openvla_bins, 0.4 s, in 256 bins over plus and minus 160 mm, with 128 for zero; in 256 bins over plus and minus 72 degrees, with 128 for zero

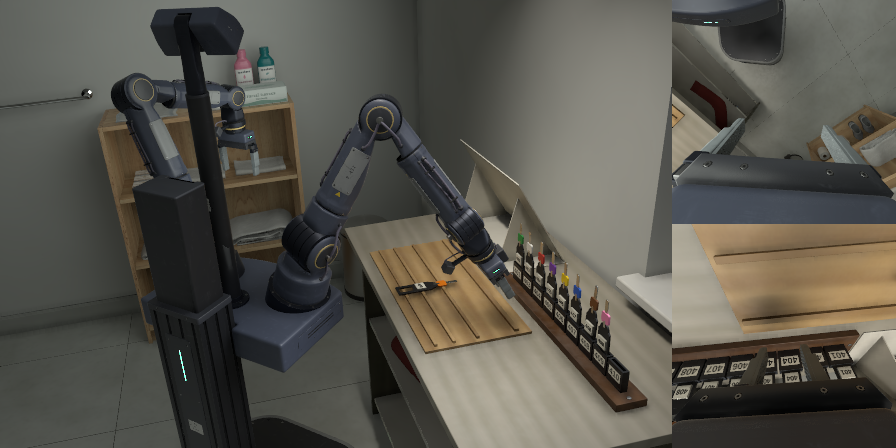R 412 155 1619, 53 68 50, -24 -45 86, 46. L -292 -170 2019, 8 90 42, -84 -17 52, 110. Base. Camera 955, -8 -90 -43

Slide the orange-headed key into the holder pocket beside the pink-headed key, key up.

79 121 178 119 111 165 107 128 128 128 128 128 128 255 128 128 128
